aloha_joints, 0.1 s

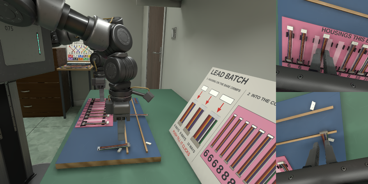R joints 103 14 -125 73 -62 21 -47, 621 -193 62, 0 0 -100, 31 -95 0, 15. L joints 102 18 -114 122 -67 -2 30, 423 136 57, 2 0 -100, 31 -95 1, 9. Torso joints 643. Camera 750 -638 339, -16 95 -28, 98 18 2
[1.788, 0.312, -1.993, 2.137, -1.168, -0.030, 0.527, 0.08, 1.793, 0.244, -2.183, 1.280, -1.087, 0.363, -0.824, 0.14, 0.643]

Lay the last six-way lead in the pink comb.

[1.771, 0.347, -2.010, 2.181, -1.170, -0.066, 0.525, 0.00, 1.792, 0.245, -2.184, 1.279, -1.086, 0.363, -0.826, 0.14, 0.643]
